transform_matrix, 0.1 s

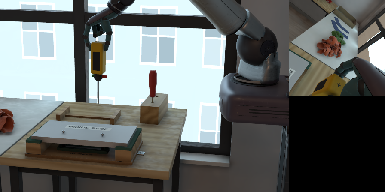R 575 -149 312, 0 0 -100, 100 -7 0, 36, tips 15 20 124, 24 71 125, 7 71 126, -10 42 56, -22 42 51. Base. Camera 156 1413 596, 16 -95 -27, -99 -17 2
matrix: 0.066 0.998 -0.003 0.575 0.998 -0.066 0.004 -0.149 0.004 -0.003 -1.000 0.312; gripper: 0.036; thumb: 0.015 0.020 0.124; index: 0.024 0.071 0.125; middle: 0.007 0.071 0.126; ring: -0.010 0.042 0.056; little: -0.022 0.042 0.051
base: 0.000 0.000 0.000

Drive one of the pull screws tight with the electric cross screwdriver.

matrix: 0.065 0.998 -0.003 0.596 0.998 -0.065 0.005 -0.084 0.005 -0.004 -1.000 0.311; gripper: 0.021; thumb: 0.018 0.056 0.112; index: 0.021 0.053 0.120; middle: 0.006 0.052 0.118; ring: -0.011 0.042 0.056
